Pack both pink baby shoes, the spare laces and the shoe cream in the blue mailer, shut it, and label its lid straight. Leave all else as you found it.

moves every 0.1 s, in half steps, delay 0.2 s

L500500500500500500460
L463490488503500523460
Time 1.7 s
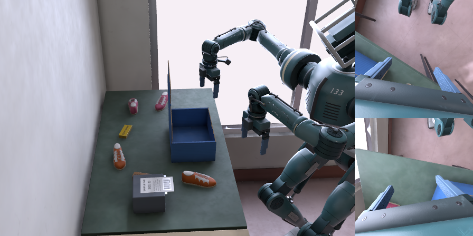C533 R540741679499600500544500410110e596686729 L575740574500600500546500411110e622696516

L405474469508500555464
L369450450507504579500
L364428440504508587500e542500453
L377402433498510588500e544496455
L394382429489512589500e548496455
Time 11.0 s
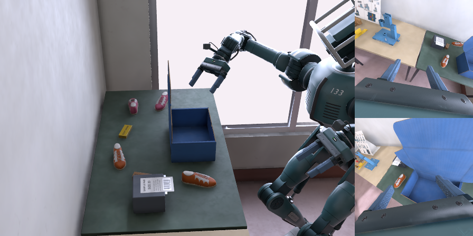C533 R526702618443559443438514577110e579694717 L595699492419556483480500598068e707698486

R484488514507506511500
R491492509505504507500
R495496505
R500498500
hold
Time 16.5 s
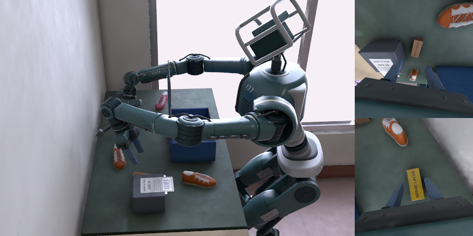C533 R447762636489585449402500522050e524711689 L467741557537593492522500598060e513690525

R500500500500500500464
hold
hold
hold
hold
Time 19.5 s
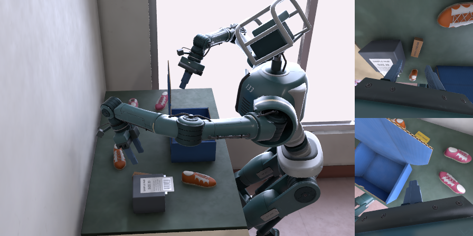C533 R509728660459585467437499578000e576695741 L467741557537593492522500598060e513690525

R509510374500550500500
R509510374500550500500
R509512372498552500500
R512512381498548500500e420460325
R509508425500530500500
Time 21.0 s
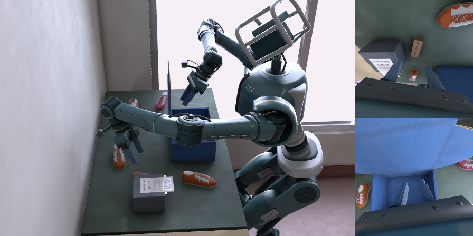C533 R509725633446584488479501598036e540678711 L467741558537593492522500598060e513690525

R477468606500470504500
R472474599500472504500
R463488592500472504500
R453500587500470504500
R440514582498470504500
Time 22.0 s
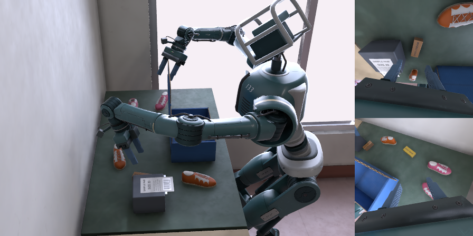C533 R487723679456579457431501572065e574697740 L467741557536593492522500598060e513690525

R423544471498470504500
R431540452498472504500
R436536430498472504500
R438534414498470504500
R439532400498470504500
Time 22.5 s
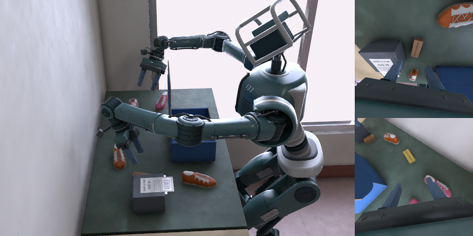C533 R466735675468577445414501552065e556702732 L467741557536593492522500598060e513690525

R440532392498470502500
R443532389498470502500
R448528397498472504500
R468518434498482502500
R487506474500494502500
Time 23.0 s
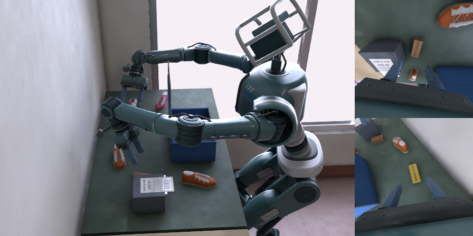C533 R450743649483574435404501527065e533707709 L467741557537593492522500598060e513690525

R498498498
hold
R500504496
R500532484
R500564468
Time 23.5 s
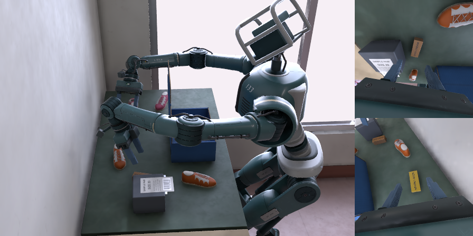C533 R447745643485574434402500521065e528708699 L467741557537593492522500598060e513690525

R499578462500502500500
R496574467
R497560477
R498544482500500500460
R497524492500500500460
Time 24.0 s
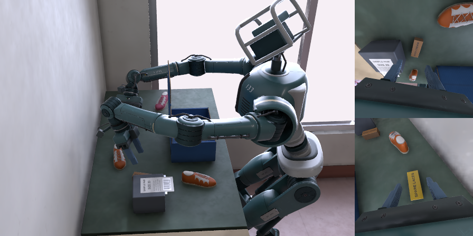C533 R447761636485574434403500522065e527716695 L467741557537593492522500598060e513690525

R498508496500500500460
R500500500500500500460
R502498500500500500460
R500500502500500500464
hold
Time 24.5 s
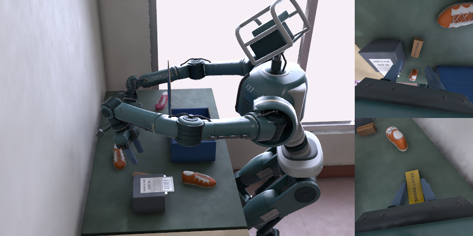C533 R446765634485574434403500522035e526719692 L467741557537593492522500598060e513690525

hold
R500498500
R502486504
R503470510
R505442523
R508420533
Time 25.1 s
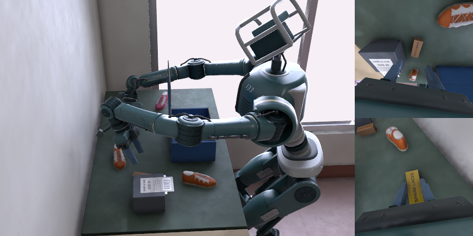C533 R447764635485574434403500522033e526718692 L467741557537593492522500598060e513690525

R519412545
R534420552500502498500e528458566
R553434567500504498500e546466586
R569446579500504500500e567474601
R582456586500506500500
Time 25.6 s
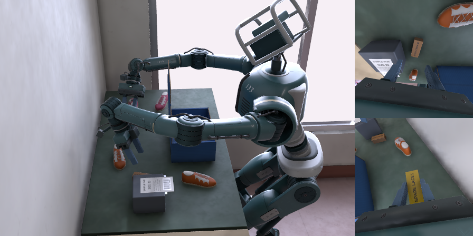C533 R451746644484574435403500523033e530709704 L467741557537593492522500598060e513690525

R586460587500506498500
R591464585500508498500
R595470584502512498500
R599476580502514498500
R604480575502518498500
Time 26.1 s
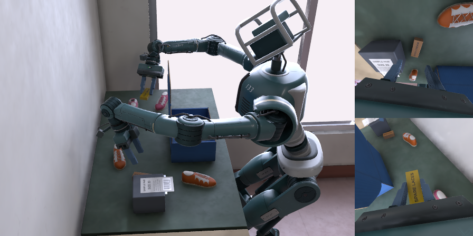C533 R472734665480575436404499529033e551704728 L467741557537593492522500598060e513690525

R600488556502522496500
R591494533502528496500
R573498499502532496500
R554500466503536494500
R536502438503538494500
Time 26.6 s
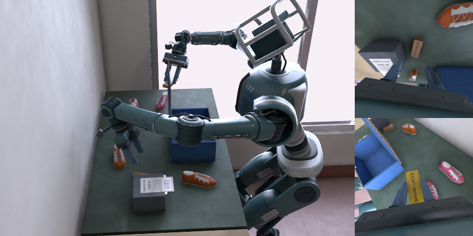C533 R498729681469576443412500547033e581703742 L467741557537593492522500598060e513690525

R526502416503542494500
R516504397503544494500e426480481
R512506385503548494500e389468465
R508506378503548494500
R509506376503550492500
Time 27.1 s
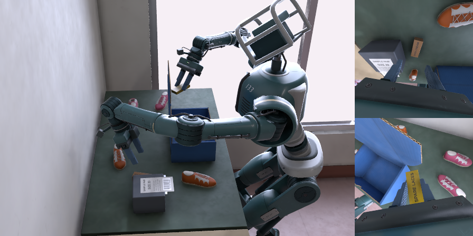C533 R507730664455580459434501575033e579700742 L467741558537593492522500598060e513690525

R509506374503550492500
R511506374503552494500
R511508374503550494500e378448322
R512508383503546494500
R509504425500530498500
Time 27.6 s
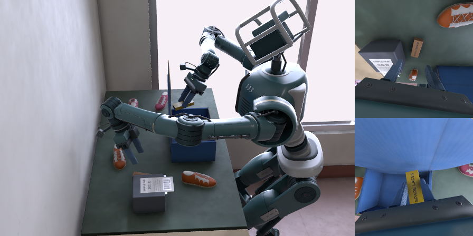C533 R509732632447583484473501596033e540689715 L467741557537593492522500598060e513690525

hold
hold
hold
R502500498500500498500
R502510498 L502510500
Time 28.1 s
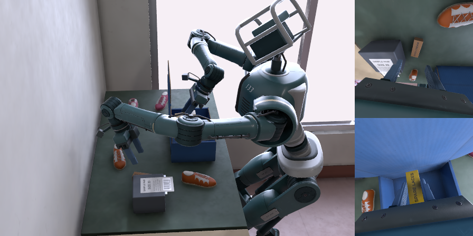C533 R510733616446584497495500600033e528683691 L467741558537593492522500598060e513690525

R500542500 L506536503
R500574500 L508564501500498500500
R502590500 L510574501
R502594498 L512572501
R502592498 L512566501
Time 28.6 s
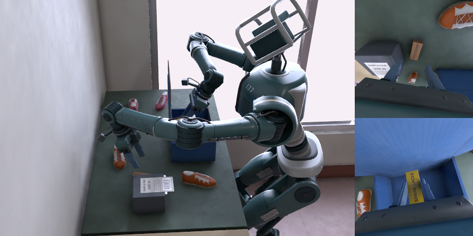C533 R510741616447585497495500600033e526688691 L468748558537593492522500598060e513693524

R502584500 L510560499
R502564500e497532494 L508546497
R500538500500500500511 L506530499500500500460e502508496
R500516500 L502514500500500500460
L500502500500500500460
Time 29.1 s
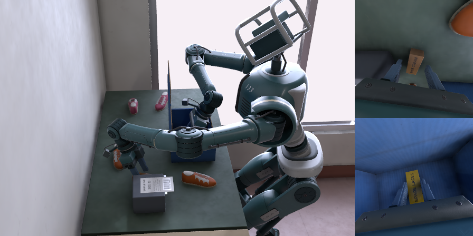C533 R510763616447585497495500600033e524700689 L471764558537593492521500598060e513700521

L500504498500500500460
L500500500500500500463
hold
R500500500
hold
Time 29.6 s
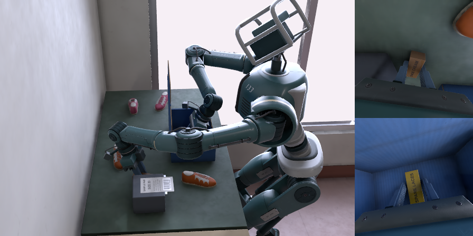C533 R510765616447585497495500600044e524701688 L471766558537593492521500598029e513700521

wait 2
R500496500
R500486500
R500466500 L498496500
R500428500 L496484500
R498396502 L494466501
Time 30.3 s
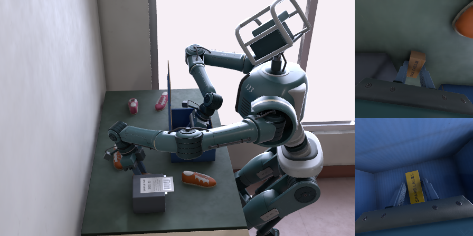C533 R510763616447585497495500600044e524700688 L471766558537593492521500598029e513700522

R500384504500498500500 L488436503
R498394514502494498527 L486412502500504500500
R497418542503484494500 L492404501500516500500
R493444574503472490500 L502410496500532500500e507444507
R492472604506458487500 L513424493500544500500e512436503
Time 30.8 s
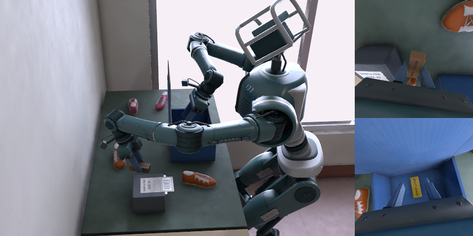C533 R510737618448585496492499600055e527687692 L469751558536593491523500597029e513695523

R492488620508450485500 L519432490500554498500e518436498
R491496626508448485500 L528438487500562498500e523436493
R487496623508448485500 L530438485500570498500e530440485
R480496616510450485500 L532440486500572498500e533448480
R469498611512450487500 L532442486500572498500e537448478
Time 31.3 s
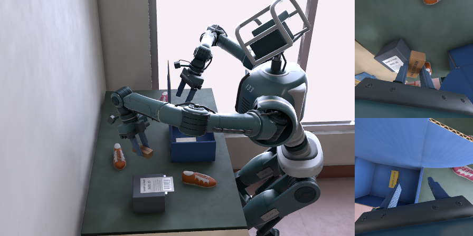C533 R509731646464592483454498589071e547691724 L474732556528593476565500576029e516680523

R455500607514448488500 L534448484502568498500e540458468
R437504603514446488500 L538454482502568498500e541472461
R419506593516444488500 L545458479500570498500e552470456
R404510581517446490500 L553462478500572498500e560472449
R400514565517448494500 L564470471502576498500e566492433
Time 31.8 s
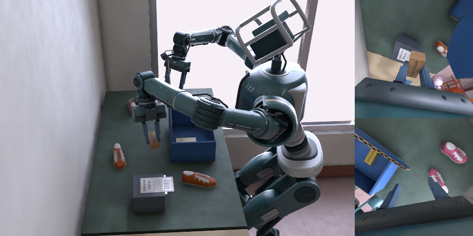C533 R498731675485597480419499558071e561696734 L483718551508593464598500522029e526668515

R397518550519450496500 L572478468502576498500e570514422
R393524534519452496500 L572490470500570500500e565528427
R390528525518452498500 L569498478500562498500e560534437
R404532513516458500500 L556504490500550498500
R419530503514466502500 L540506505500540498500
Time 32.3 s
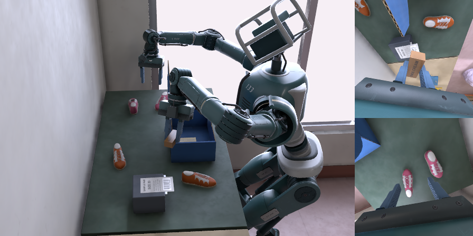C533 R471735689499599489401501516071e544695722 L500713544483592466590501457029e543668498

R428528498514470502500 L531508514500534498500
R434524494512472501500 L528510521500532498500
R461512493508482503500 L526516539500534498500
R484504496506494503500 L523520561502538500500
L514526584502538500500e467468536
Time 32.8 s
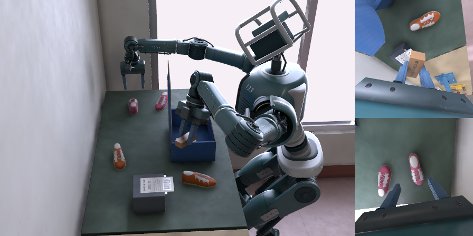C533 R452743690501600498401501488071e527696697 L510715546473593473570500428029e550673490

L504530599500536500500e449454558
L497534612500534498500e432454581
L494536622502532498500e420468595
L491536626502532500500e423478604
L491538628502532500500e429486610
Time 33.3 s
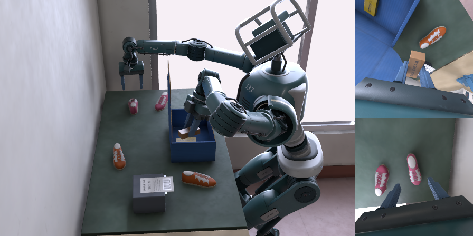C533 R452743690500600500401500487071e526696694 L513722571466593483543499410029e539665503

L491538628502532500500e438492614
L491536626502530500500e448500615
L491536628502530500500e454508613
L492534616502528500500e466514603
L495520574502518500500
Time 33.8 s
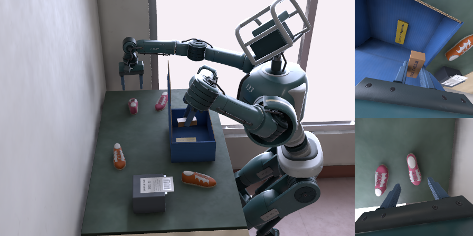C533 R452743690500600500401500487071e526696694 L511732603463593493516499401029e522661532

hold
hold
L498500500502500500500
hold
hold
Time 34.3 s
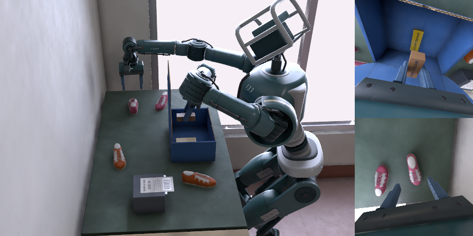C533 R452743690500600500401500487071e526696694 L511736616463593498505500400029e518663546

R500536498 L496528500
R500572496 L494558501
R500590498 L496578502
R500580500 L500578500
R500562500 L502572500
